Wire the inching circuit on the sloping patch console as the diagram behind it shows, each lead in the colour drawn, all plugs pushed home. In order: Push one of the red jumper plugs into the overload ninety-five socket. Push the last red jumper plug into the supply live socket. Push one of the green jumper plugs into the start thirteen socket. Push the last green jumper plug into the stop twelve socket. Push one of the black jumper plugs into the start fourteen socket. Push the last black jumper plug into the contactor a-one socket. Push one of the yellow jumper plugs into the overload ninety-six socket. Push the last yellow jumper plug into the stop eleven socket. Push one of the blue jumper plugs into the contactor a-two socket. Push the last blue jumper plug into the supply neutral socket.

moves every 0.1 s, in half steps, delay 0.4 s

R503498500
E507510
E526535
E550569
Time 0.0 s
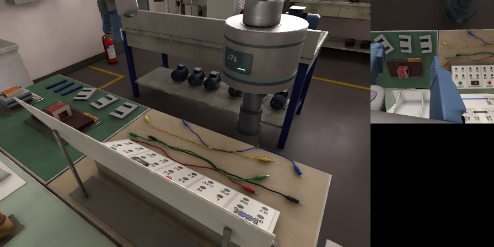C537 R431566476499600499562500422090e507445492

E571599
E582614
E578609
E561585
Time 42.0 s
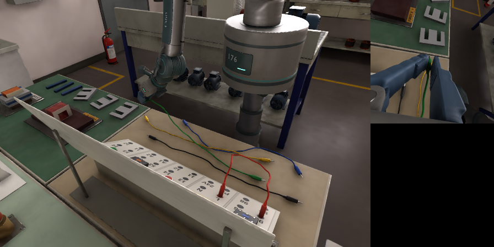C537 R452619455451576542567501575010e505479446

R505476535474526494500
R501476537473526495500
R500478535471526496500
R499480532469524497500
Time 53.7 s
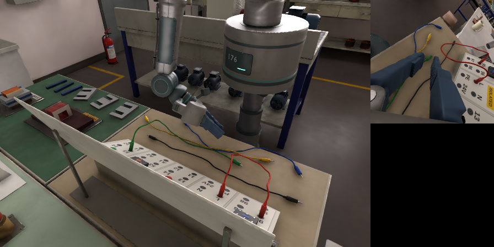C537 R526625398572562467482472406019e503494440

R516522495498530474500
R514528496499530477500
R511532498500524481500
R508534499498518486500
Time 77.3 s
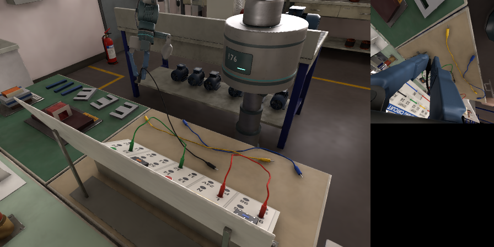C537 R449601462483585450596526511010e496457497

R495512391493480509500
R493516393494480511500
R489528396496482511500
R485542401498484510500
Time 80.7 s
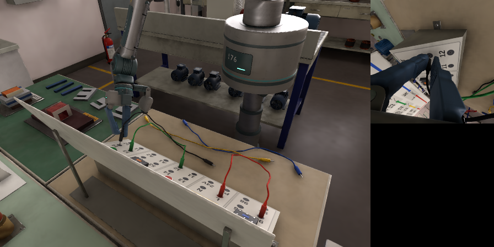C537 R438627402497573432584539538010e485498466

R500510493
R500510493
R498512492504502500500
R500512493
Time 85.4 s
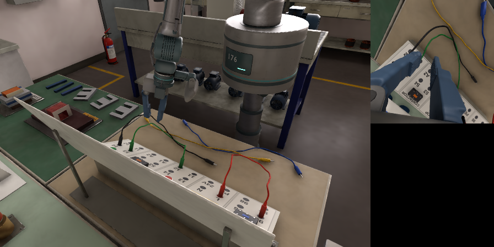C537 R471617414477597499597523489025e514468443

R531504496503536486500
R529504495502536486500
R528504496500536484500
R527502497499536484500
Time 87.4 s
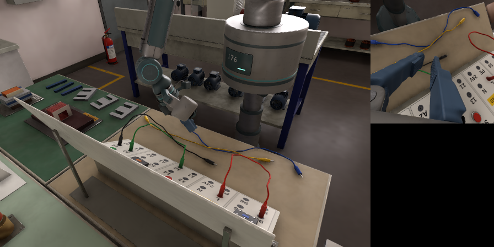C537 R502623406551586495522482404019e505486442

R518506489496530475500
R516506490495530475500
R515508490495530474500
R516510488495530474500
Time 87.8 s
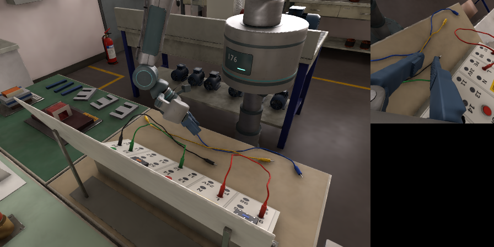C537 R505625404563575481497478403019e500492445

R514510487494530476500
R512510486494530476500
R509514488494530476500
R508520486492530475500
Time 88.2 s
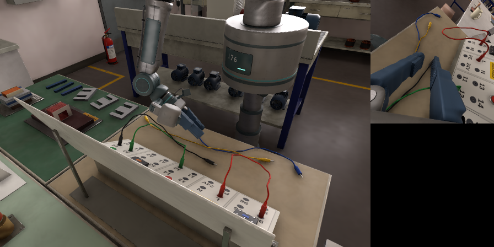C537 R509627401570562464472478407019e495500448

R507524483493530477500
R502528484492524482500
R499530486495518488500
R498524489496510495500
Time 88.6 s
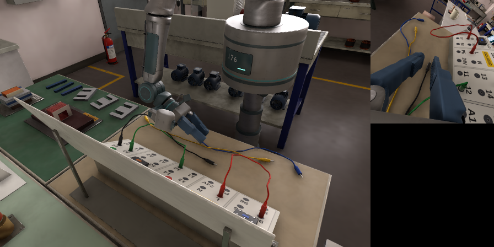C537 R511630398570548447448482416019e492510451

R500514494
hold
R501500499
hold
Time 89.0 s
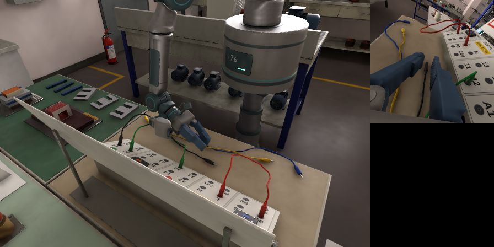C537 R511636395565535433433487427019e490522453

hold
hold
R510502493
R520510483
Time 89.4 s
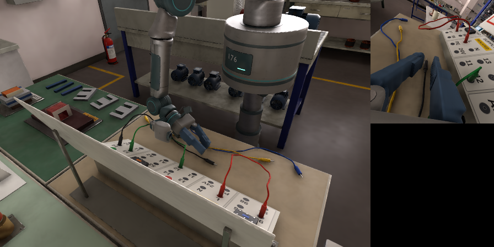C537 R511638394564534432431486429019e491525452

R524520479501498499500
R520528483
R513526490
R506520497
R503512500
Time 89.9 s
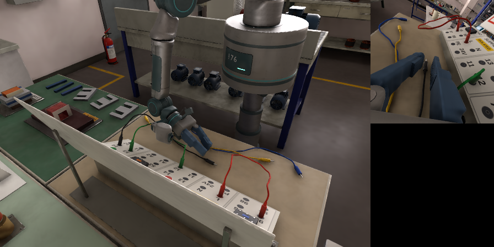C537 R513640391565534432431487428019e493528450

R501508501
R503506503
R503506503
R501506501
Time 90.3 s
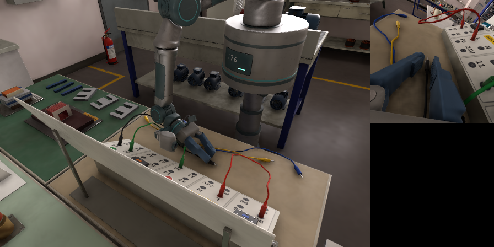C537 R515645389565534433432487428019e494532449

hold
hold
R501506501500500503481
hold
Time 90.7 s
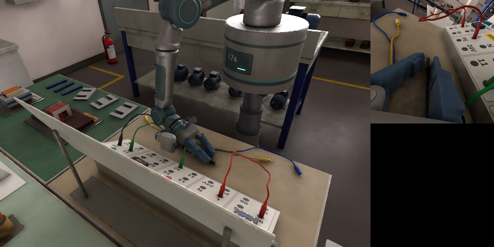C537 R515646390565534432432488428019e494534449

hold
hold
R497502497
hold
hold
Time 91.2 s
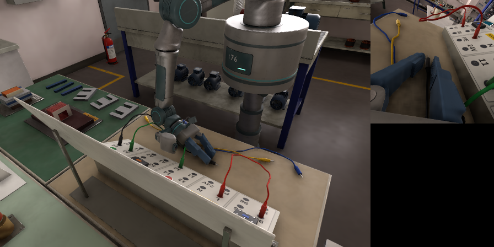C537 R516647390566534433432489428015e494534449

hold
R499494499
R499484499
R507462510506500500500
R514442522514500497500
R511432527524500502500
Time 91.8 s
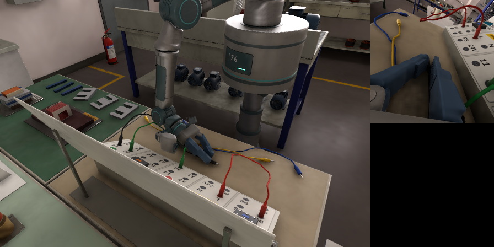C537 R516647390566534433432488428010e494534449

R506434528531496509500
R502444522533494515500
R496454516533496520500
R491462514531496523500
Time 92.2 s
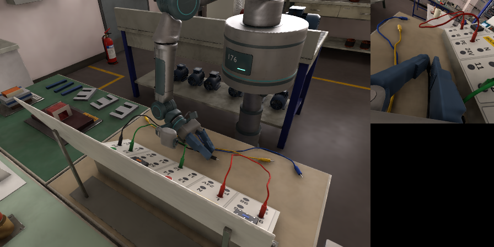C537 R516640391565537434431491428010e493524448

R489468511528496525500
R488472510526498528500
R485474507525500529500
R482476507524500529500
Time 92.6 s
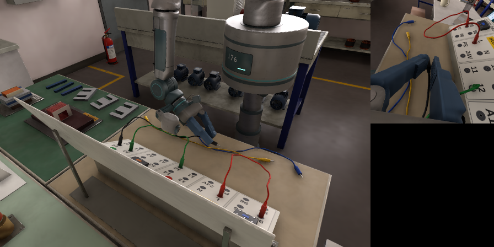C537 R517629396561557445433501426010e496500447

R480480506523500531500
R479480504521502533500
R477482502518502533500
R476482501516504535500
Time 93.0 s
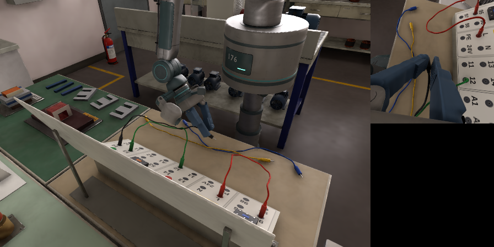C537 R514623398549577459433503426010e504483444

R474484502514506536500
R473486500511510536500
R472488498509512535500
R470488497508516533500
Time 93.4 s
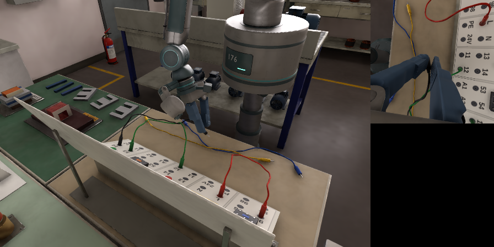C537 R509619399529591471432498427010e513471442

R470492497505518533500
R472494496503520533500
R472496496500520533500
R470500496500518534500
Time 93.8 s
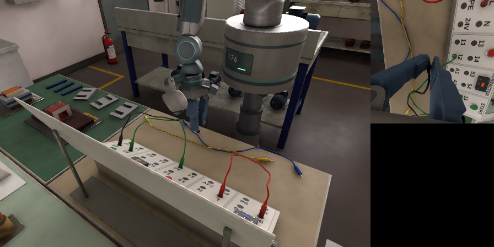C537 R503616398503597478429487431010e522465439

R467502493498516534500
R466508490495512537500
R462512485493508537500
R462524477491506537500
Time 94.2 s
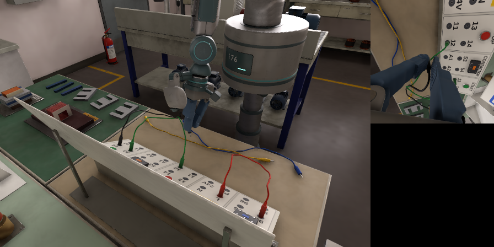C537 R496615396478596482424471441010e528464435

R462534471490506534500
R469542475490504526500
R478540480493502517500
R487528488
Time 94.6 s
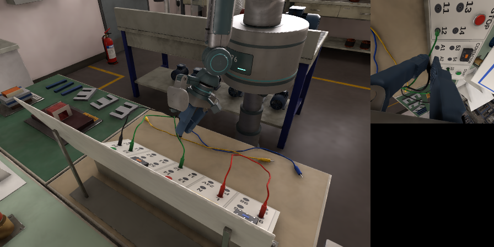C537 R489617393453586482429451449010e532470428

R493514493
hold
hold
hold
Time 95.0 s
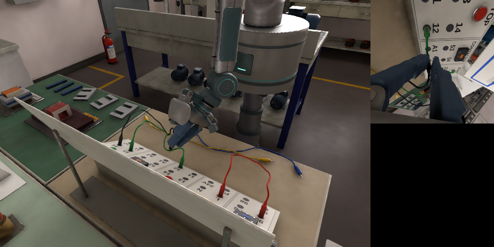C537 R482626387436574479439434456010e533487420

hold
hold
hold
hold
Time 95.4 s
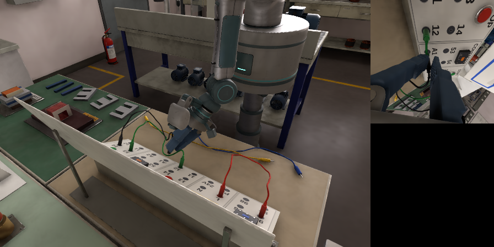C537 R481627386436574479439434456010e533488420

hold
hold
R497498506
hold
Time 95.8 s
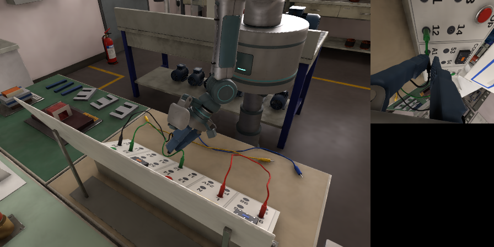C537 R481627386436574479439434456010e533488420

hold
hold
hold
hold
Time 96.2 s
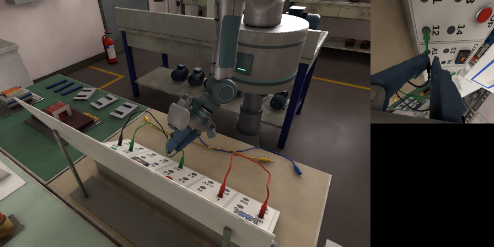C537 R481627386436574479439434456010e532488420

hold
hold
hold
hold
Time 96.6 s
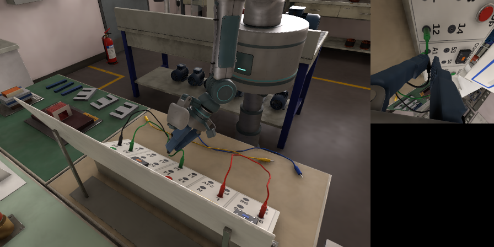C537 R481627387436574479439434456010e532488420

hold
hold
R496502499496500502500
R493508496
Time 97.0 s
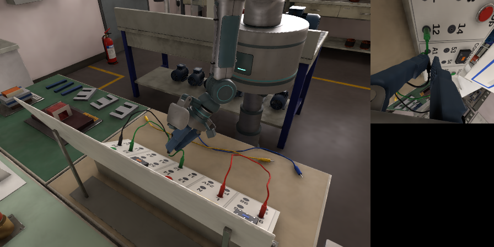C537 R481627387436574479439434456010e532488420

R493510496
R496506496
R497504497
R499504499
R499506499
R499506499
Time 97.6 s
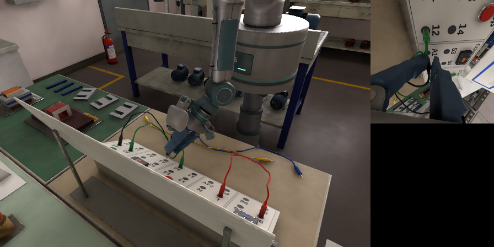C537 R480629386435573477440433457010e531490419

R497508497
R497508497
R496510496
R496510496
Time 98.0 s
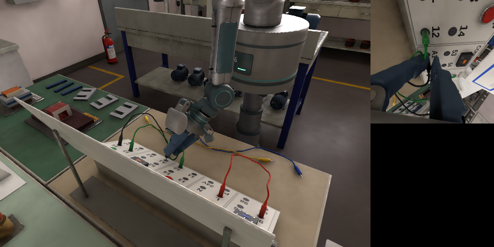C537 R479631385435573477440433457010e531492419

R494512495497498500500
R493514493
R493514496
R493512496
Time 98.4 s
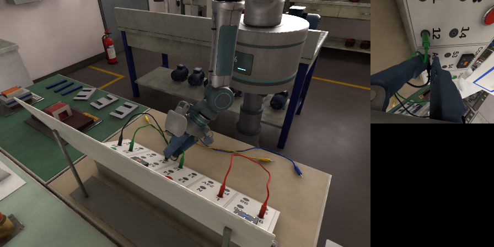C537 R479632384435573478440433457010e531493419

hold
hold
R494508497
R496504499
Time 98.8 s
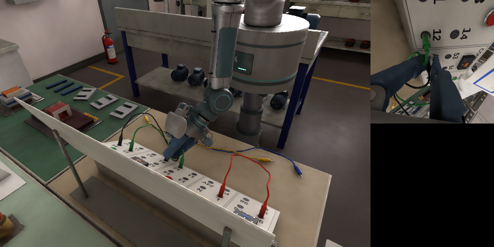C537 R478633383435572477440432457010e531495418

R499500501
R500498503
R500496503500500500500
R500494503
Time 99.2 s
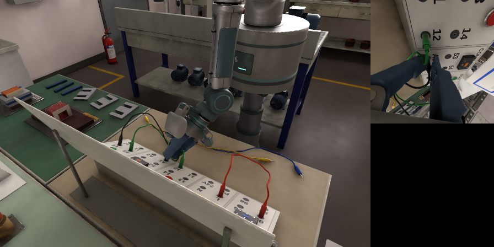C537 R478633383435572477440432457010e531495418

hold
hold
hold
R500496503500500500515
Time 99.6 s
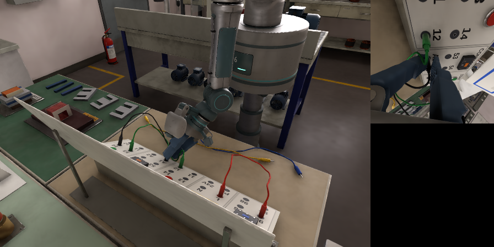C537 R478633383435573477440433457010e531494418

R499496501
hold
hold
hold
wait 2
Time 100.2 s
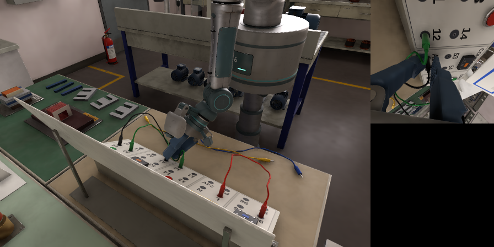C537 R478633383435573477440433456024e531494419

R519480509503498497500
R539460516505494494500
R560448520511490485500
R573450521515486475500
R575458517515484470500
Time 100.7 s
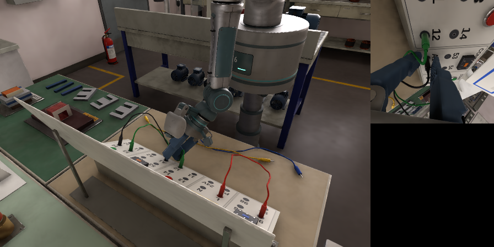C537 R478633383435573477440433456025e531494419

R572468516513482468500
R568476513511482468500
R562482512512480468500
R560486511509478468500
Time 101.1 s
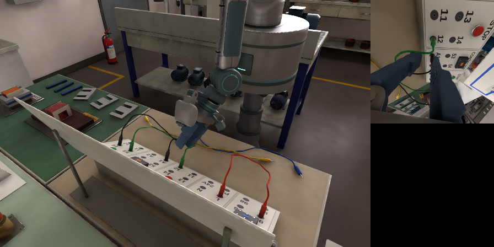C537 R493622387449584479436447444025e536476422

R556488508506476469500
R548492506503478475500
R537496510505482479500
R532498512504486481500
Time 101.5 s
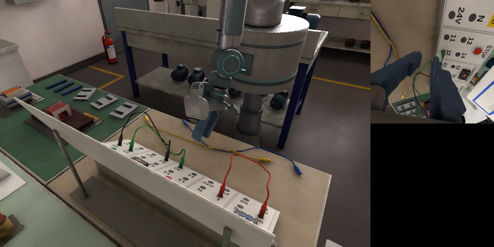C537 R505619389469593480435464433025e537469426

R536496508500484478500
R545496505498478475496
R552496506499476471500
R553498509499476469497
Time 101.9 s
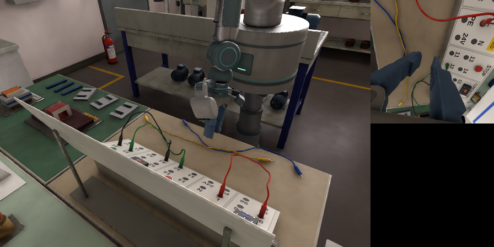C537 R515618390488597481440478423025e536465429

R552500509499478467500
R553502508497482466500
R552504508495486465500
R551504507493486464500
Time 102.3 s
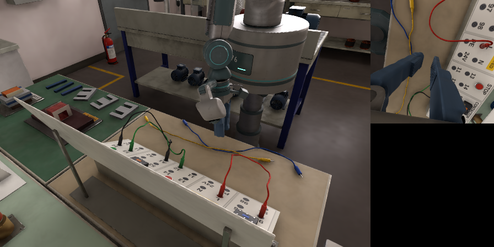C537 R524617391509598481450488414020e534464431

R551506507491488463500
R548506507488490464500
R547508505486490465500
R544508505485492465500
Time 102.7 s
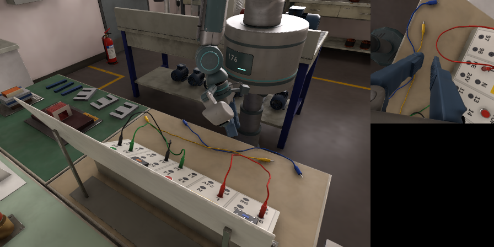C537 R535618392535592482460497409020e530468431

R542512505486494465500
R541514504483494466500
R538518503482496466500
R536522503479498466500
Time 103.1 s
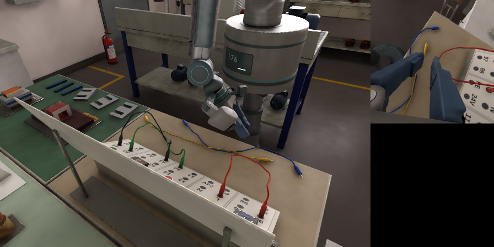C537 R545620392558578479467499406020e524477429

R535530504480500467500
R535540505478500468500
R528548504480500474500
R518550504486502483500
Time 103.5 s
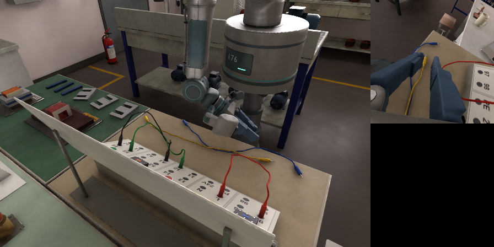C537 R554624392576559473470495405020e517492428

R510538502492502491500
R504522503
R501510502
hold
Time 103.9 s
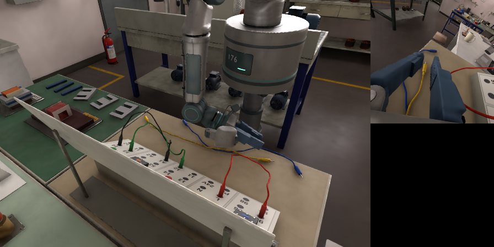C537 R560634393587537466469488406020e513514427

hold
hold
hold
R512504498
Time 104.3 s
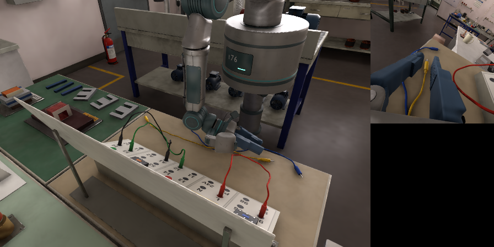C537 R560638393587534465468486406020e513523427

R523512492500502500500
R528522490
R523528492502502499500
R514526497
R507520502
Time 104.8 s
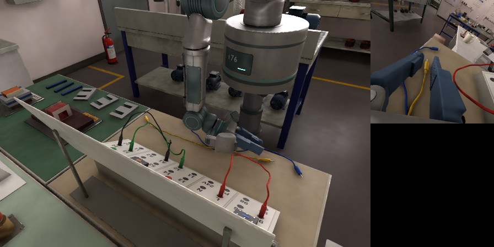C537 R561639392587534465468486406020e513523427

R501512502
R501508502
R501506502
R501506502
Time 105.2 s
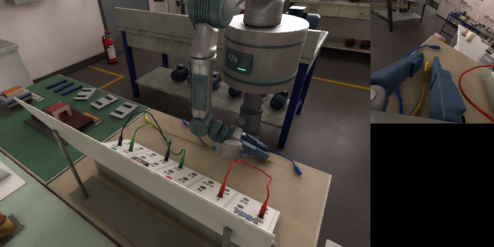C537 R566645390587534465467488407020e517529424

hold
hold
R501506502498500501480
hold
